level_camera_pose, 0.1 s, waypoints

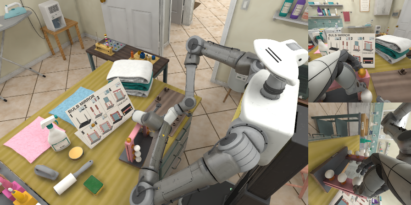R 3 938 727, -76 58 31, -38 0 -92, 40, tips 14 22 133, 26 77 135, 7 79 135, -11 45 63. L -66 910 750, 21 84 50, 92 0 -38, 40, tips 14 -23 134, 27 -79 135, 8 -79 136, -11 -45 63. Base. Camera 1120, 0 72 69, 100 1 0
R501734432424558531462500408040t500500500i500500500m500500500r500500500 L484728438521584550592500462040t500500500i500500500m500500500r500500500 B500500500

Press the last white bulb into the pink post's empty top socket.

R508732432424557530462499407053t499494501i499508500m499507500r500499506 L484723438521584550592501461053t499507500i499494500m499495500r500502509 B500501500
